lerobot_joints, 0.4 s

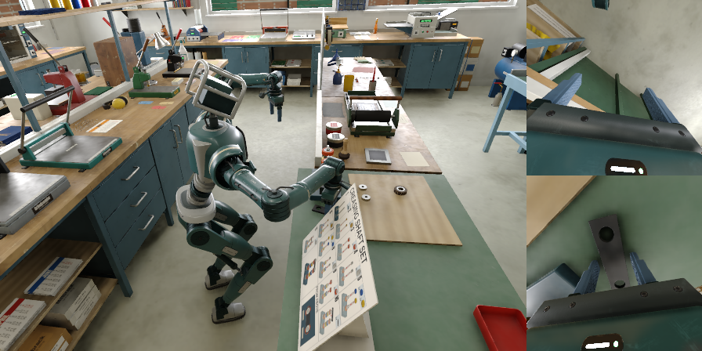R joints 121 80 -117 110 -84 91 76, 391 -403 13, 1 0 -100, -73 -68 0, 55. L joints 138 55 -117 103 -62 98 -137, 412 284 161, 0 0 -100, 0 100 0, 110. Torso joints 267. Base. Camera -134 -1245 807, 24 81 -54, 95 -31 -4
{"right_j1.pos": 120.8, "right_j2.pos": 79.6, "right_j3.pos": -117.0, "right_j4.pos": 109.8, "right_j5.pos": -84.1, "right_j6.pos": 91.1, "right_j7.pos": 76.1, "right_grip.pos": 50, "left_j1.pos": 137.7, "left_j2.pos": 55.4, "left_j3.pos": -116.6, "left_j4.pos": 102.8, "left_j5.pos": -62.0, "left_j6.pos": 98.3, "left_j7.pos": -136.7, "left_grip.pos": 100, "t1.pos": 266.6, "forward.pos": 0.0, "left.pos": 0.0, "turn_left.pos": 0.0}

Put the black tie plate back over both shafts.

{"right_j1.pos": 120.8, "right_j2.pos": 79.6, "right_j3.pos": -117.0, "right_j4.pos": 109.8, "right_j5.pos": -84.1, "right_j6.pos": 91.0, "right_j7.pos": 76.1, "right_grip.pos": 23, "left_j1.pos": 137.7, "left_j2.pos": 55.4, "left_j3.pos": -116.6, "left_j4.pos": 102.8, "left_j5.pos": -62.0, "left_j6.pos": 98.3, "left_j7.pos": -136.7, "left_grip.pos": 100, "t1.pos": 266.6, "forward.pos": -0.1, "left.pos": 0.2, "turn_left.pos": 0.0}
